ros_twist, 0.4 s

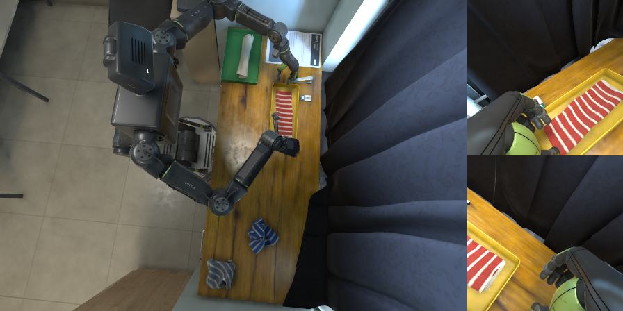R 581 -93 885, -5 7 -100, 100 3 -5, 36, tips 14 22 124, 21 72 125, 4 72 125, -13 73 122, -28 75 109. L 564 241 885, -16 -33 -93, -97 24 8, 36, tips 15 -22 125, 21 -72 125, 4 -72 125, -13 -72 122, -27 -75 110. Base. Camera 367 -360 1922, -2 20 -98, 100 8 0

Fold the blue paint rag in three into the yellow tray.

right_twist: {linear: {x: -0.034, y: -0.164, z: 0.007}, angular: {x: -0.04, y: -0.02, z: -0.13}}
right_gripper: {position: 0.036}
right_thumb: {thumb_x: 0.000, thumb_y: 0.000, thumb_z: 0.000}
right_index: {index_x: 0.000, index_y: 0.000, index_z: 0.000}
right_middle: {middle_x: 0.000, middle_y: 0.000, middle_z: 0.000}
right_ring: {ring_x: 0.000, ring_y: 0.000, ring_z: 0.000}
right_little: {little_x: 0.000, little_y: 0.000, little_z: 0.000}
left_twist: {linear: {x: -0.053, y: 0.022, z: 0.028}, angular: {x: -0.32, y: 0.05, z: -0.03}}
left_gripper: {position: 0.036}
left_thumb: {thumb_x: 0.000, thumb_y: 0.000, thumb_z: 0.000}
left_index: {index_x: 0.000, index_y: 0.000, index_z: 0.000}
left_middle: {middle_x: 0.000, middle_y: 0.000, middle_z: 0.000}
left_ring: {ring_x: 0.000, ring_y: 0.000, ring_z: 0.000}
left_little: {little_x: 0.000, little_y: 0.000, little_z: 0.000}
cmd_vel: {linear: {x: 0.000, y: 0.000}, angular: {z: 0.000}}
